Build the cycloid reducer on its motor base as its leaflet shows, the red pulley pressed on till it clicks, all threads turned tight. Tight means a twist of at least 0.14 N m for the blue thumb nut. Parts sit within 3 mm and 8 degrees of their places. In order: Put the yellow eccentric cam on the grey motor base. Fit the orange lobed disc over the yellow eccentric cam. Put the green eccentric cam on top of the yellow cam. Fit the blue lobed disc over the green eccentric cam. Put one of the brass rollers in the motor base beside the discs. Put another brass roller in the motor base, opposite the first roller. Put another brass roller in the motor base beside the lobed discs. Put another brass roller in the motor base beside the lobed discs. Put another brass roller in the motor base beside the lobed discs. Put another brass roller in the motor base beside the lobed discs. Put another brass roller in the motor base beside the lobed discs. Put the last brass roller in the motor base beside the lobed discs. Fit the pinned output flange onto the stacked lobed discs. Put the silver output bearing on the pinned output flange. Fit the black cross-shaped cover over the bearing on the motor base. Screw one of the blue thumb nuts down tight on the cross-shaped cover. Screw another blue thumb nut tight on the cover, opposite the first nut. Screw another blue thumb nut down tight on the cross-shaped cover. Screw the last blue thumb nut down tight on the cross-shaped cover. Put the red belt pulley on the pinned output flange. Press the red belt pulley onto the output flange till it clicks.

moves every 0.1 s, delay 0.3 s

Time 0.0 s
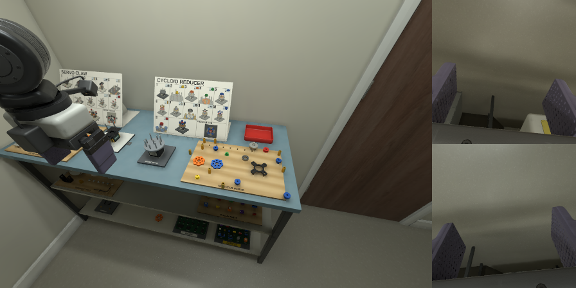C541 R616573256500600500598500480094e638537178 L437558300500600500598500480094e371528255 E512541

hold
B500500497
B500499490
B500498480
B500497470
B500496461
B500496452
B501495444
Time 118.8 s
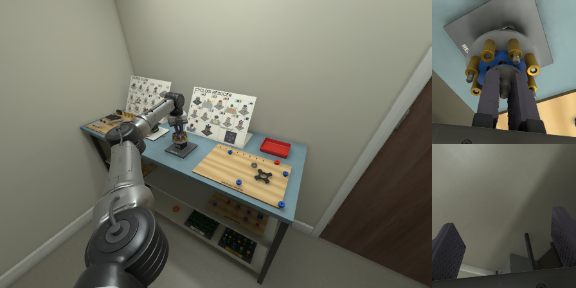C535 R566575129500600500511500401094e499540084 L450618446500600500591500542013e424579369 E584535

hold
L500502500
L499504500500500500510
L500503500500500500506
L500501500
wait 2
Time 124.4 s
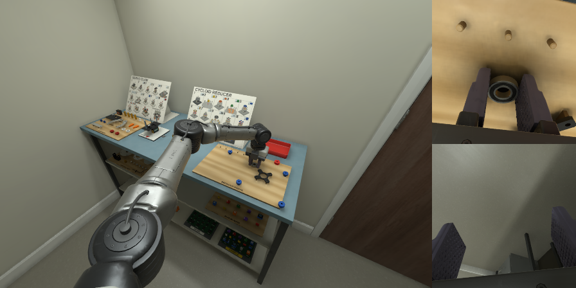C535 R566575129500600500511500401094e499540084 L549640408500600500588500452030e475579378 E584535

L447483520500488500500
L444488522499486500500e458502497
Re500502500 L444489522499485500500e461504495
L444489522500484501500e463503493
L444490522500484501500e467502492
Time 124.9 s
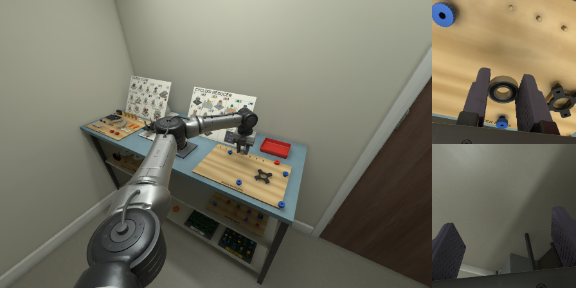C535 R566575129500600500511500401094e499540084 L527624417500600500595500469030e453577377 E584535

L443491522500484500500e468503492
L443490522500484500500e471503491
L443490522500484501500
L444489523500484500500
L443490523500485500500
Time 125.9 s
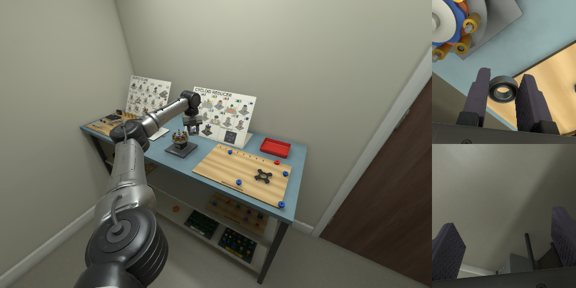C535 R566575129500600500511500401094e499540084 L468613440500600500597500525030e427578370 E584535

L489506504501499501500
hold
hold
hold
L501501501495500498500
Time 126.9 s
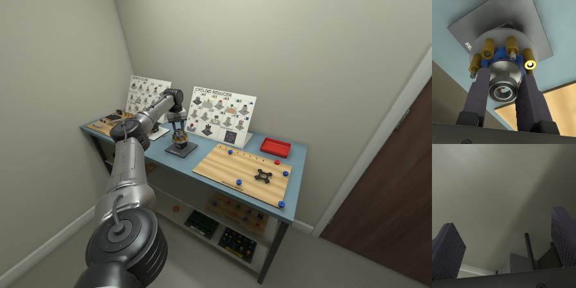C535 R566574129500600500511500401094e499540084 L450614447503600492594500535030e431577372 E584535

L500502500
L501501499
L501501498
L501501498
L501501498502500500500
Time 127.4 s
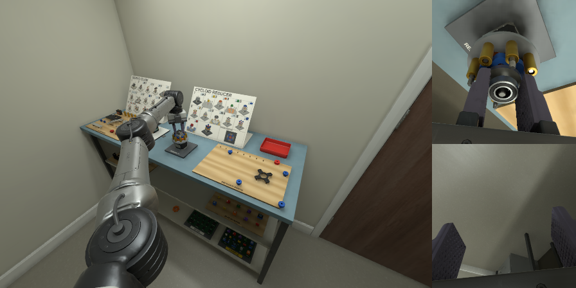C535 R566575129500600500511500401094e499540084 L450616447503599490594500535030e431577372 E584535

L501501499504500501500
L500501500505500502500
L500500500506500502500
L500500501505500501500
Le497504498
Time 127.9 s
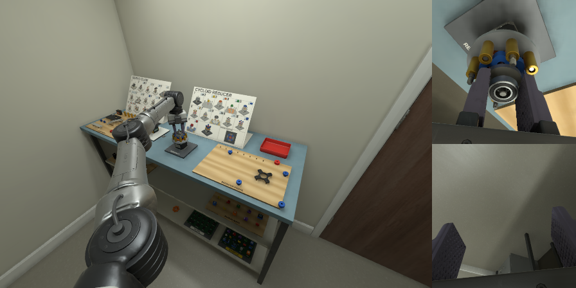C535 R566575129500600500511500401094e499540084 L450617447502600494594500535030e428577371 E584535

L500501500501500500500
hold
L500500500
hold
hold
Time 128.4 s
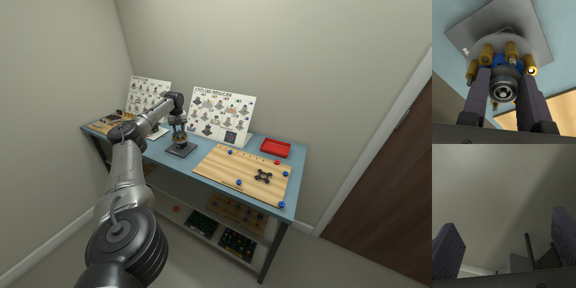C535 R566574129500600500511500401094e499540084 L450617447500600500594500535030e425579369 E584535

L500503500
L500506500500500501510
L500504500500500500504
L500501500500500500500
hold
hold
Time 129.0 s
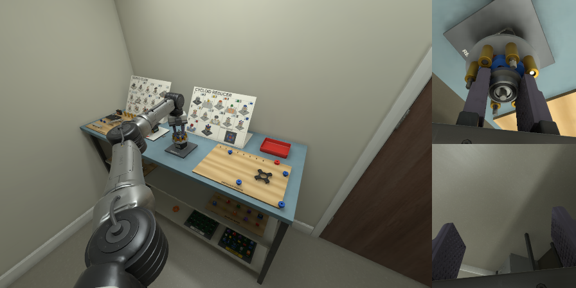C535 R566575129500600500511500401094e499540084 L450618447500600500593500536030e425579369 E584535

hold
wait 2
L500491500
L502483499500501500500
L511484495500503500500
L521490488500506500540
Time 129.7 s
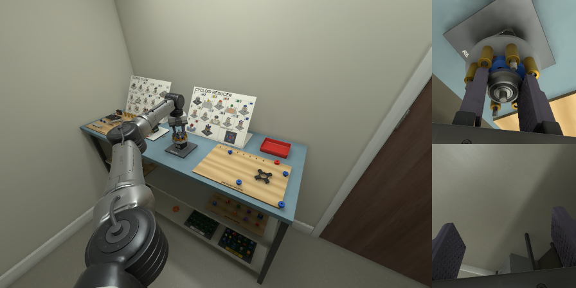C535 R566575129500600500511500401094e499540084 L450618447500600500593500536034e425579369 E584535

L534497479500511500540
L544501473500515500540
L549504471499518500540
L551505471499521500540
L551505471500524499536e509504504
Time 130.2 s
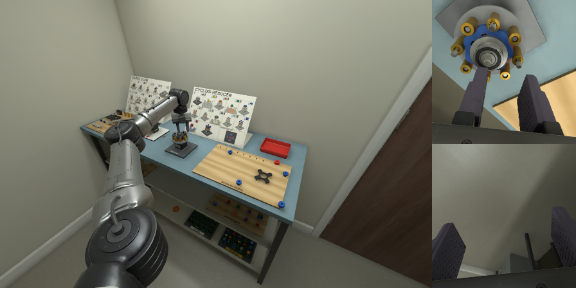C535 R566575129500600500511500401094e499540084 L459612442500600501597500526040e424578369 E584535

L551505470500525500500e512504505
L551505470499526500500
L551505471499527500500
L551505471499528499500
L551505470500528499500
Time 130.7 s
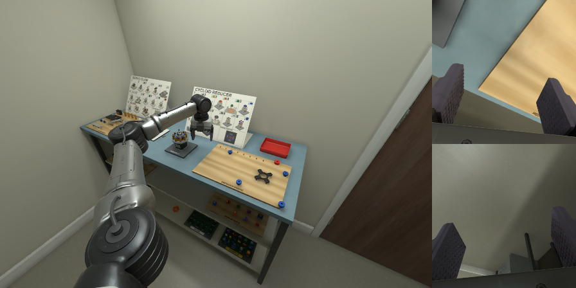C535 R566575129500600500511500401094e499540084 L486615426500600501599500486085e427579370 E584535

L551505470500527500500
L551505470500526500500
L551505470500526500500
L550505471499525500500
L550505471499523500500
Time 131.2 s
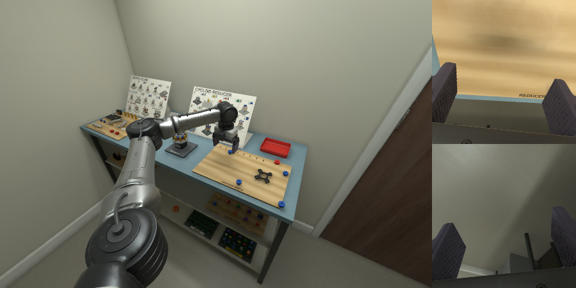C535 R566574129500600500511500401094e499540084 L517618408500600500575500434094e444577376 E584535

L549506471500520499500
L545513473500518499500
L538519477500515500500
L524521485500510500500
L511520493500506500500e511500500
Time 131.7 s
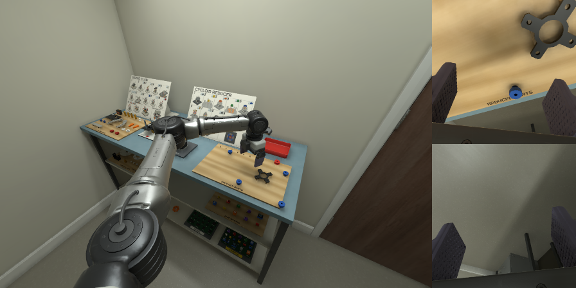C535 R566574129500600500511500401094e499540084 L542620393500600500544500410094e462576378 E584535

L503512499e504499501
L500504501e500499501
Le499500501
hold
hold
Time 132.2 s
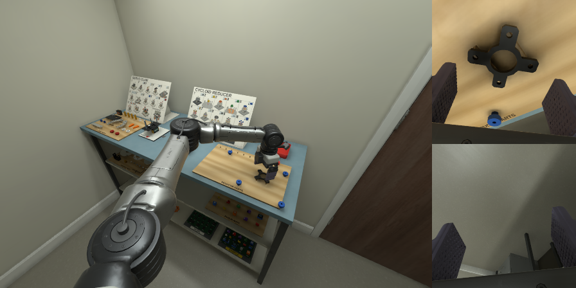C535 R566575129500600500511500401094e499540084 L554631386500600500527500404094e473578378 E584535

L502509501
L504519502
L504522501
L503519500
L501511501
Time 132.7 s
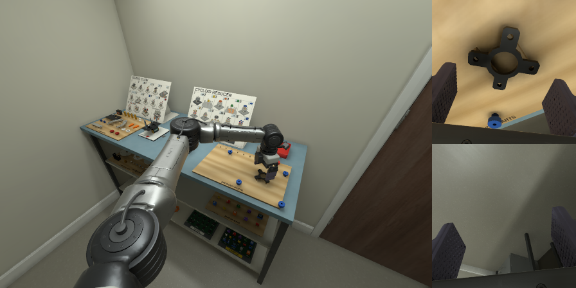C535 R566575129500600500511500401094e499540084 L554632387500600500527500404094e473578378 E584535

L500503501
hold
L499500500500500500486
hold
hold
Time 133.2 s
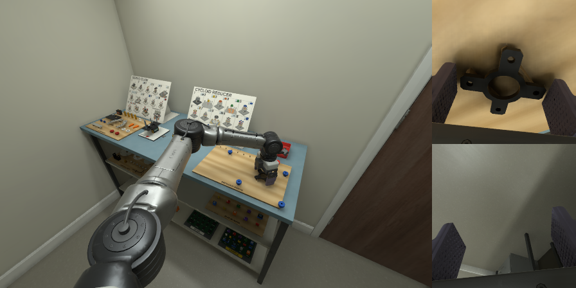C535 R566575129500600500511500401094e499540084 L555640387500600500527500404094e475579378 E584535

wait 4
L500500500500500500492
hold
hold
L499488500500499500500
L496476502500497500500
L486468509500493500500
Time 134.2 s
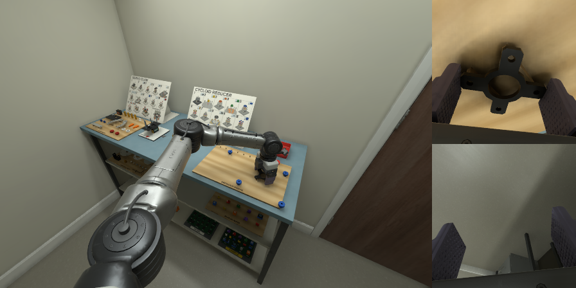C535 R566575129500600500511500401094e499540084 L555640387500600500527500404085e475579378 E584535

L472467517500488500500
L458474524500484500500
L450484528500481500500
L447490529500478500500
Re500500500 L447492529500476500500e458504495
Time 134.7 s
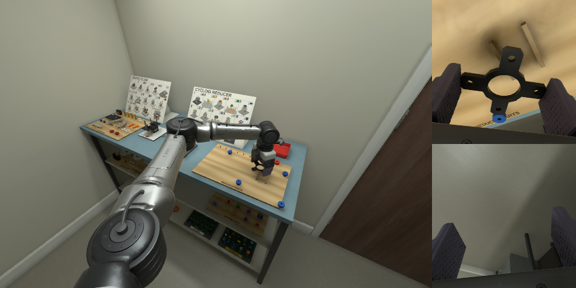C535 R566575129500600500511500401094e499540084 L548627391500600500538500407085e467577378 E584535

L447492530500475500500
L447493530500475500500
L447493531500474501500
L447492530500473501500
L447492530500473500500e474502491
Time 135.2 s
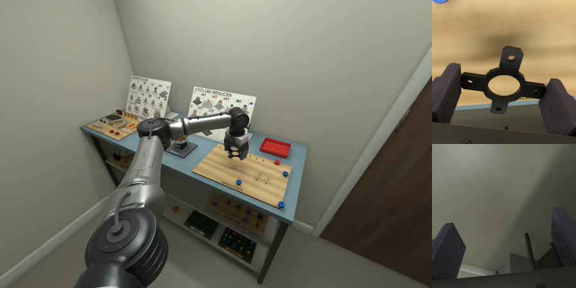C535 R566575129500600500511500401094e499540084 L517620408501600500576500435085e440578375 E584535

L447492530500474500500e477504491
L447492530500475500500e481503492
L447492530500476500500
L447492530501477501500
L448492530501479501500
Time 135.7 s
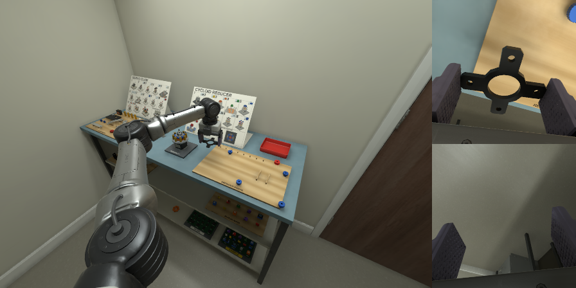C535 R566575129500600500511500401094e499540084 L491616423500600500597499475085e429579371 E584535

L449493529500482500500
L452496527500485500500
L464502521501489501500
L479507513501494501500
L491506506
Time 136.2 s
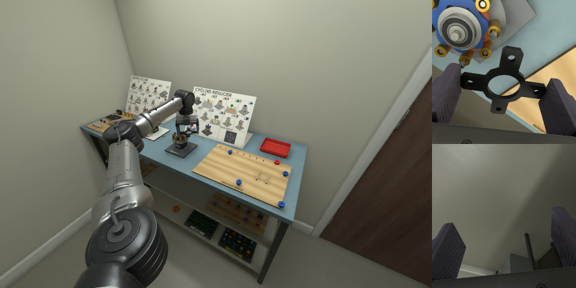C535 R566574129500600500511500401094e499540084 L462612439501600499599499516085e423577368 E584535

hold
hold
L500502500502500504500
L500504500504500508500
L501506500504500506500
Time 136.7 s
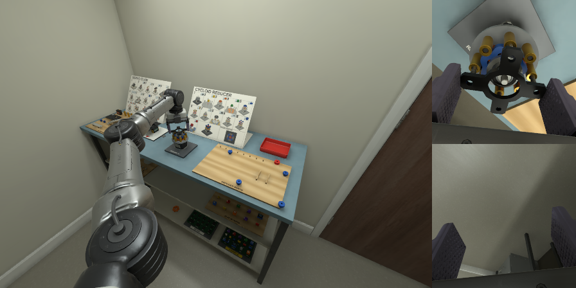C535 R566574129500600500511500401094e499540084 L450614446500600500596500527085e424577369 E584535

L501507500
L500505499
L501502499
L500501501
L499501502498500500500
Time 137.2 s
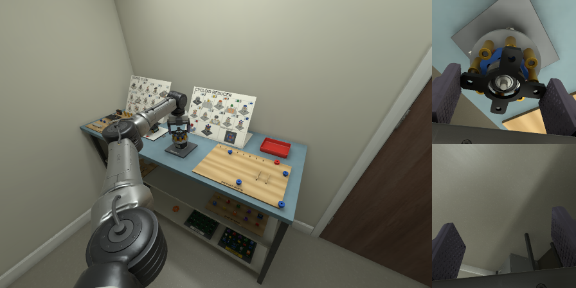C535 R566574129500600500511500401094e499540084 L450616446492600505596506527085e422577368 E584535

L499500501493500499500
L500500501488499497500
L500500500491499498500
L500501499498500499500
L500501499502500499500
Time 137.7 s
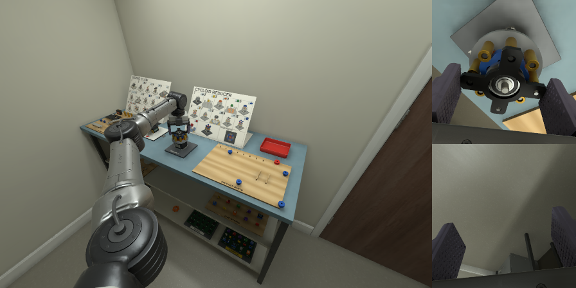C535 R566574129500600500511500401094e499540084 L450617446494600497596506527085e428576371 E584535

L500502499504500498500
L500502499505500497500
L500502500504500497500
L500503500503500498500
L500503500
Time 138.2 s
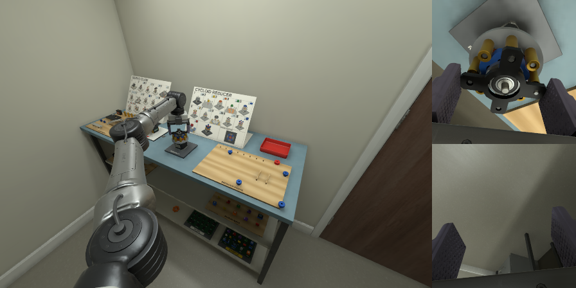C535 R566575129500600500511500401094e499540084 L450617446497600496596504527085e427577370 E584535

L500503500
hold
hold
L500500500495500503500
L500498500491500505500
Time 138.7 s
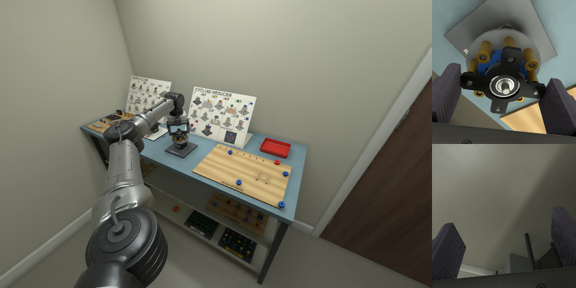C535 R566575129500600500511500401094e499540084 L450617446500600500596500527085e423578369 E584535

L500498500493500504500
L501500500
L500501500
L499500499501500499500
L499500499502500493500
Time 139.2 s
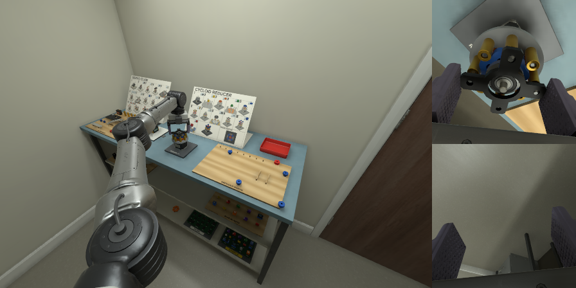C535 R566574129500600500511500401094e499540084 L450617446496600492596507527085e429576371 E584535

L499500500503500488500
L500501500502500491500
L502501499
L502501500502500501500
L501501500503500504500
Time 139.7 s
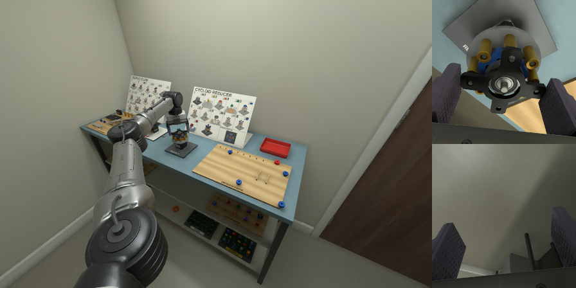C535 R566574129500600500511500401094e499540084 L450617446507600495596495527085e426578370 E584535

L500501500503500505500e498502499
L499501500502500505500
L500501500501500503500
L500502500
hold
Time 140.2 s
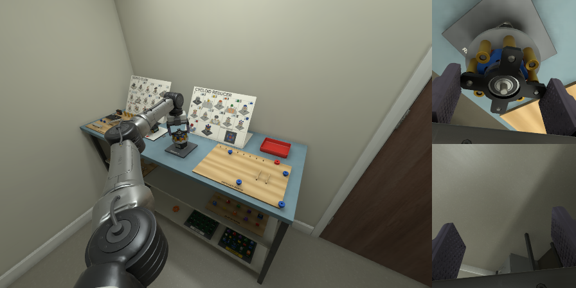C535 R566574129500600500511500401094e499540084 L450617446502600499596498527085e424578369 E584535

hold
L499501500
hold
L499500500
L498500500
L499500500
L500500499
hold
L500501500
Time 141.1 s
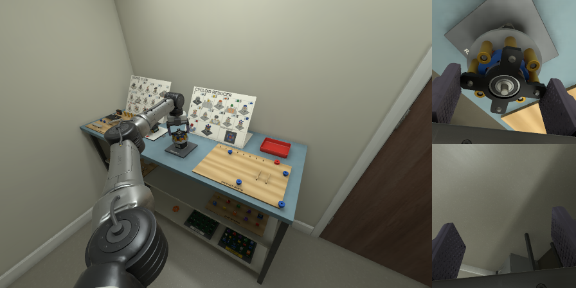C535 R566574129500600500511500401094e499540084 L450617446500600500596500527085e424578369 E584535

L500501501500500500500
hold
hold
hold
L500500499
